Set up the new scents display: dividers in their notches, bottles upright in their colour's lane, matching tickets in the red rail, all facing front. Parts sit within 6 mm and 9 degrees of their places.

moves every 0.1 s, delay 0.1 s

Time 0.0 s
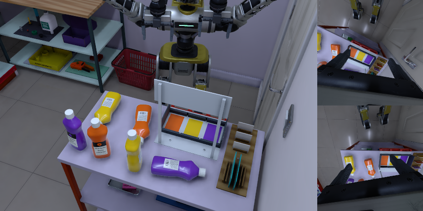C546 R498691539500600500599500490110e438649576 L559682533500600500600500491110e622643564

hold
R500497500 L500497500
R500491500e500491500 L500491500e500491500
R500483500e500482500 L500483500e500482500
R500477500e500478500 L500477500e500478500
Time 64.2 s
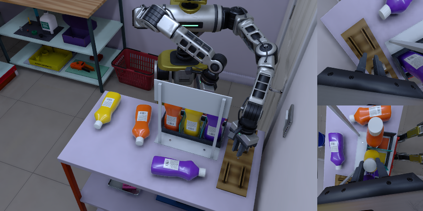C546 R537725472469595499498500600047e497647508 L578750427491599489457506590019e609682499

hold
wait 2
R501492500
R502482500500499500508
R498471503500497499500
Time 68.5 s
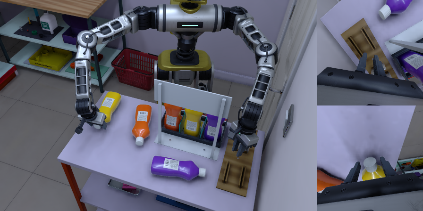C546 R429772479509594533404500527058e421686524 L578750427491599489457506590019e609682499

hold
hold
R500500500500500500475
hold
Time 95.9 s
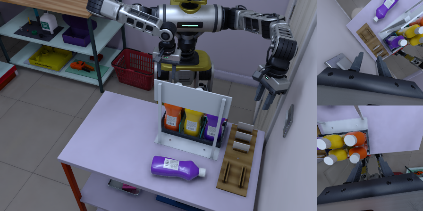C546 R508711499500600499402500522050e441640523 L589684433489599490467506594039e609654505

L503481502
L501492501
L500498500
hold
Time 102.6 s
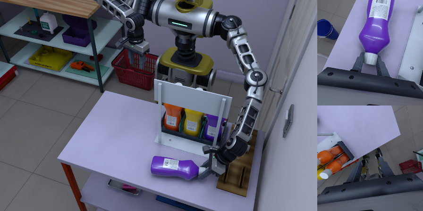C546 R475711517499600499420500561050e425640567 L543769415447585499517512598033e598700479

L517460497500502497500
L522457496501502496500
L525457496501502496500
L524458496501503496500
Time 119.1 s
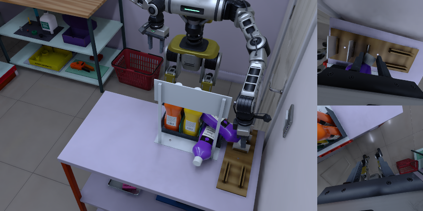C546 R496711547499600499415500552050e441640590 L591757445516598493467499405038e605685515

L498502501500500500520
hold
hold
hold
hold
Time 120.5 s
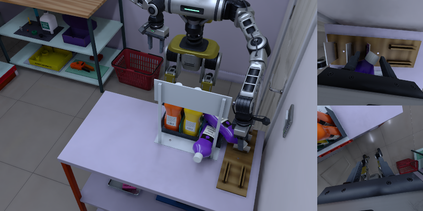C546 R496711547499600499415500552050e441640590 L590759444516598490449499414058e605685515

L499505497499519499500
L499504498499518499500
L499503498500514499500
L499502498500509500500
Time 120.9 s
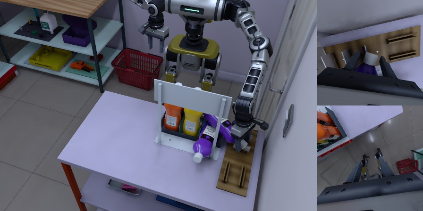C546 R496711547499600499415500552050e441640590 L590761443514598485426500433058e608686515

L499502499500505500500
hold
L500501500
hold
hold
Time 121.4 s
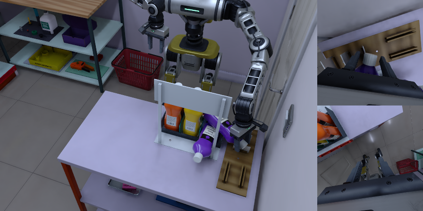C546 R496711547499600499415500552050e441640590 L590761443513598484423500436058e608686515

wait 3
L500500501
hold
L501500500
hold
hold
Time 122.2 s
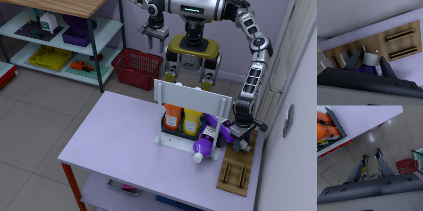C546 R496711547499600499415500552050e441640590 L590761443513598484423500436058e608686516

L500500500500500500475
hold
hold
hold
L500500500500500500497
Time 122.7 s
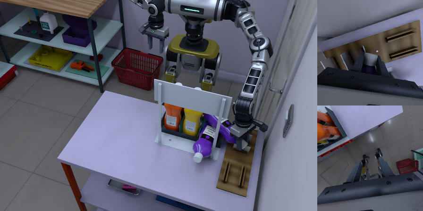C546 R496711547499600499415500552050e441640590 L590761443513598484423500436033e608686516

hold
L500500500500500500509
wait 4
L501496499499500500500
L502491498
L503486496499500499500
L503484494
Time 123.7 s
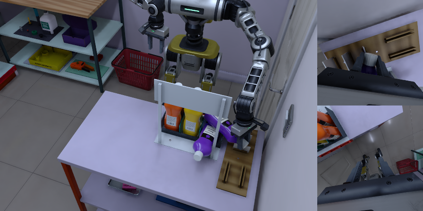C546 R496711547499600499415500552050e441640590 L590758442513598483422500437033e609684516

L504481493
L504477494499499500500
L503471497
L500466500
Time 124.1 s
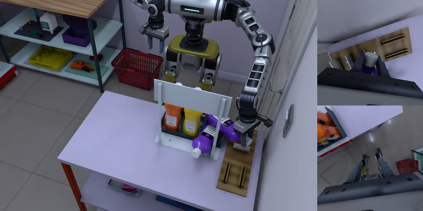C546 R496711547499600499415500552050e441640590 L592749440514597482422500437033e610680516

L497463503502499501500
L494462506504499503500
L491463510505499504500
L489465514506499505500
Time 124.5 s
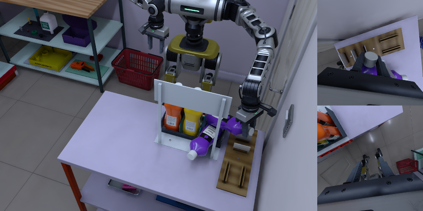C546 R496711547499600499415500552050e441640590 L590735442512598486423500437033e611675516

L486467518507499506500
L484469521508500507500
L481471523509500507500
L480474525510500508500
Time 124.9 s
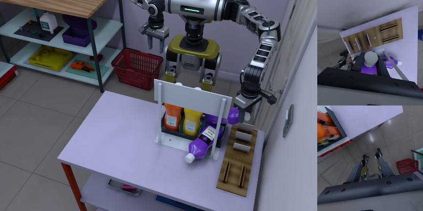C546 R496711547499600499415500552050e441640590 L584722450503600496423499436033e612668518

L479479525511500509500
L482485522510500508500
L487490516507500506500e501495501
L491494511505500504500e500496501
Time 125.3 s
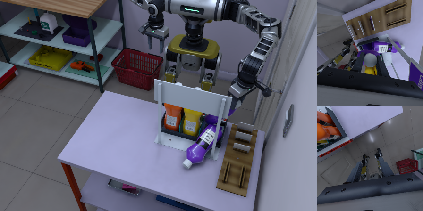C546 R496711547499600499415500552050e441640590 L576715460492599510423500436033e613665518

L495495506
L498498502
L499496500500499502500
L500496500500499502490
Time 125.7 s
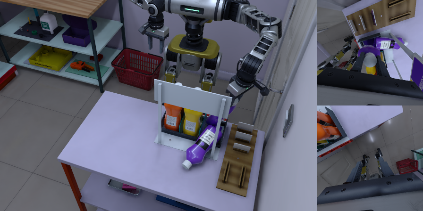C546 R496711547499600499415500552050e441640590 L574714462490599513423500436033e613665519

hold
hold
L499498501
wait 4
L499497501
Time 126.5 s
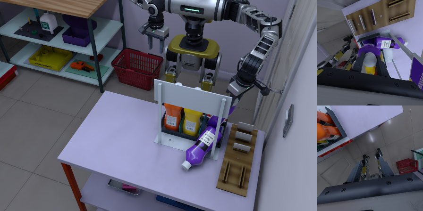C546 R496711547499600499415500552050e441640590 L574714462489599513423500436032e613664519

hold
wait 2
L499489501
L499481500500501500500
L499473496498505499500
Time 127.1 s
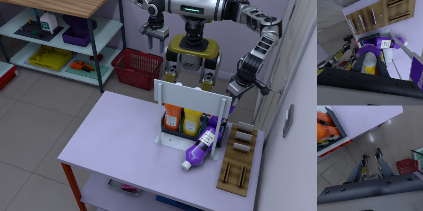C546 R496711547499600499415500552050e441640590 L574713462489599513423500436032e613664519

L500470491496510497500
L499473488495514496500
L498480487494515495500
L497484487494515494500
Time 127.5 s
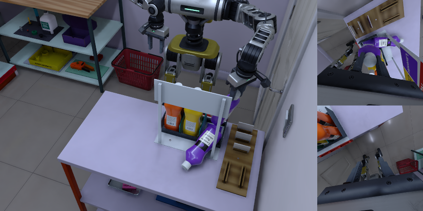C546 R496711547499600499415500552050e441640590 L574702458496600508415501447032e605660519

L498486488494515494500
L497488489494516495500
L497489490494516495500
L496491493493515495500
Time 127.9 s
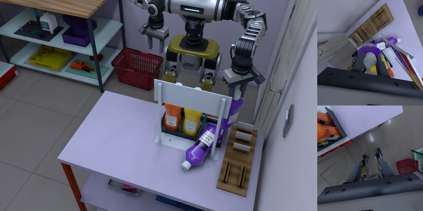C546 R496711547499600499415500552050e441640590 L573696452506600498405505469032e595658519

L495493496493515496500
L494496502494516497500
L493497509495517498500
L493499518497517500500
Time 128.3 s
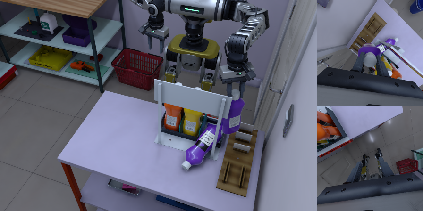C546 R496711547499600499415500552050e441640590 L570694450511598485401509491032e599655520

L494500525498517501500
L495500530500518501500
L495500533501518502500
L495500533502517503500e528498510
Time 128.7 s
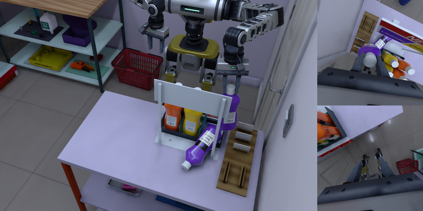C546 R496711547499600499415500552050e441640590 L568696461504598479403508521032e617652524

L496502533503517503500e525500509
L497506533502517503500e524503508
L497511531502515503500e522507507
L498514521502510502500e515508504
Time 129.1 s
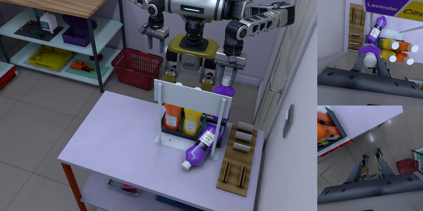C546 R496711547499600499415500552050e441640590 L566698474495598482410503543032e626653527

L499515510501505501500e507507501
L500510503e503504500
L500504501e501501500
L500499500500500500500
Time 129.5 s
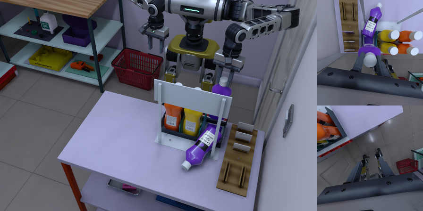C546 R496711547499600499415500552050e441640590 L565705479491598484415501552032e631656528

hold
hold
hold
L499503500
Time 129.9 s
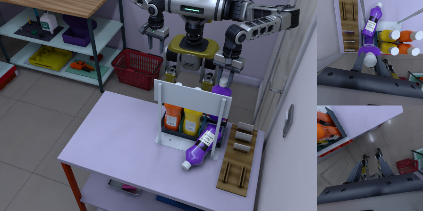C546 R496711547499600499415500552050e441640590 L565705479491598484415501552032e631656528

L499510499
L499520498
L499527497
L499528497
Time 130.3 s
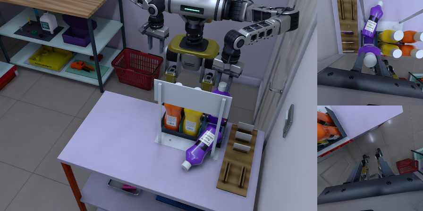C546 R496711547499600499415500552050e441640590 L565712478491598484415501552032e630659527

L499524498
L500517500
L500511501
L500507501
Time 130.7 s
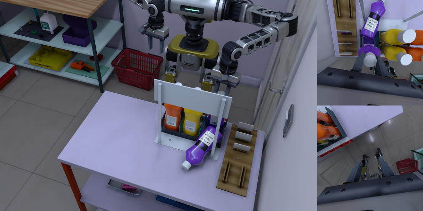C546 R496711547499600499415500552050e441640590 L565723477491598484415501552032e630663525

L500504501
L500501501
hold
hold
L500501500500501500517
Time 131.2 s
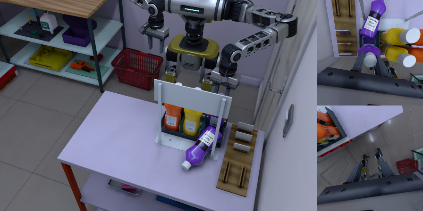C546 R496711547499600499415500552050e441640590 L565725478491598484415501552032e630664525

hold
hold
hold
hold
hold
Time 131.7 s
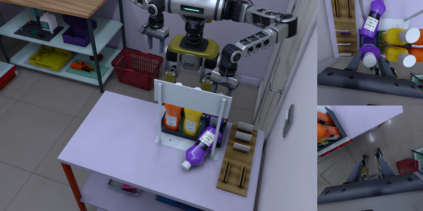C546 R496711547499600499415500552050e441640590 L565725477491598484415501553049e630664525

hold
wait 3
L501493500
L501485501500500500508
L500473502500499499500e498487503
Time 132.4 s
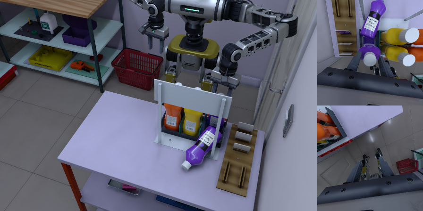C546 R496711547499600499415500552050e441640590 L565723477491598484415501553049e630664525

L496465504501499498500e492482502
L483465507503500495500e476480496
L470471510505500492500e460480491
L460478513505500493500
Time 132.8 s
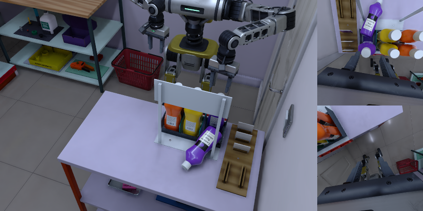C546 R496711547499600499415500552050e441640590 L560710480496599487415504552057e626657525

L458487516504500497500
L466502516500500503500
L477515513497501508500
L488520507497501507500
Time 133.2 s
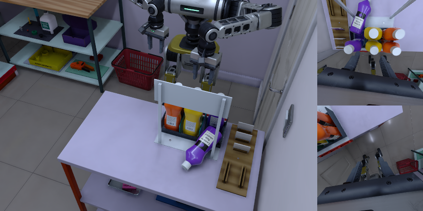C546 R496711547499600499415500552050e441640590 L544707486497599490415503553057e611653522

L496518502
L499512499
L500506499
hold
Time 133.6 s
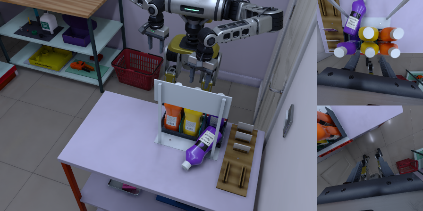C546 R496711547499600499415500552050e441640590 L542713487493599488415500553057e613656521

L500500500
hold
hold
L500507500
L499515499
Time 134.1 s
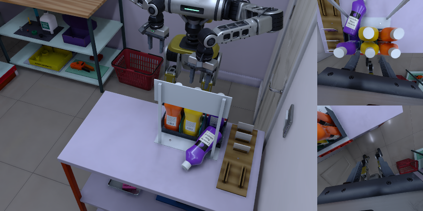C546 R496711547499600499415500552050e441640590 L542714487493599488415500553057e613656521

L499522498
L499524498
L499519499
L499513500
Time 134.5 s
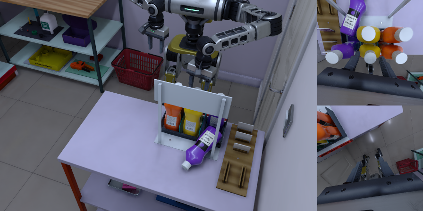C546 R496711547499600499415500552050e441640590 L541723487493599488415500553057e612660520

L499506500
L500502500
hold
L501500500500500501460
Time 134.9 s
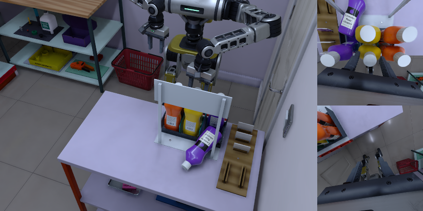C546 R496711547499600499415500552050e441640590 L541725487493599488415500553057e612661519

L500500500500500501460
L500500500500500500460
hold
hold
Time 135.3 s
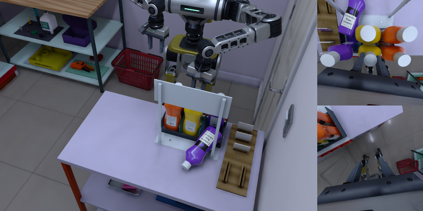C546 R496711547499600499415500552050e441640590 L541725487492599488415500553032e612661519

hold
L500497500
L500495499
L501494499500496500500e499493502
L502494499500492500500
L503496499499491500500
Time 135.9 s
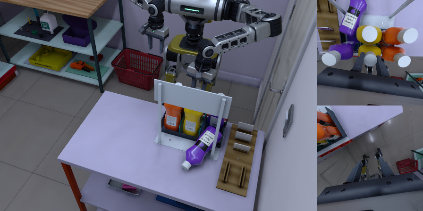C546 R496711547499600499415500552050e441640590 L542725486493599488413500550032e612661519

L504499498499491500500
L503499499500494500500
L501500500
L499500501
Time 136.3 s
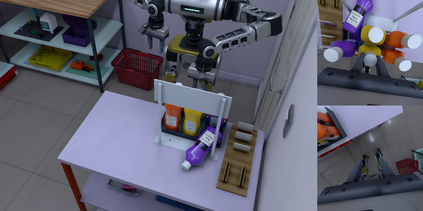C546 R496711547499600499415500552050e441640590 L543725486495599487408500540032e612660520

hold
L500499501
hold
L500501500500500500517
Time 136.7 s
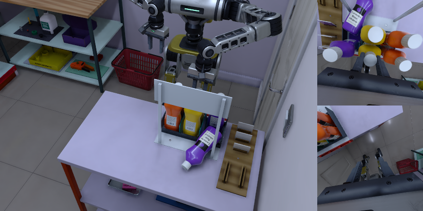C546 R496711547499600499415500552050e441640590 L543725486495599487408500540032e612660520

hold
hold
hold
hold
hold
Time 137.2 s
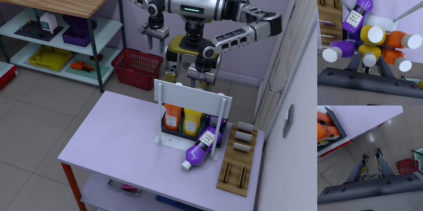C546 R496711547499600499415500552050e441640590 L543726486495599487408500540049e612660520

hold
R492500502500503499503 L500492501
R483501505500506498500 L501482502
R470501510501510497500 L501470507500499500500
